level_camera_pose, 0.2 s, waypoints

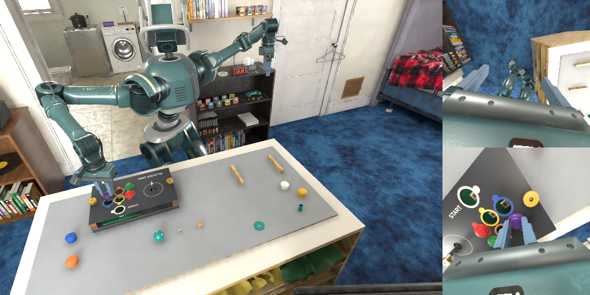R -439 637 618, 0 100 0, -100 0 7, 23. L 227 403 1248, 0 100 -1, -3 -1 -100, 110. Base. Camera 1573, -1 58 81, 100 2 0
R390659404500600500400500507023 L557601562500600499497499400110 B500500500

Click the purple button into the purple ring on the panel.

R390659404501600500400501508033 L557601562500600500496500400110
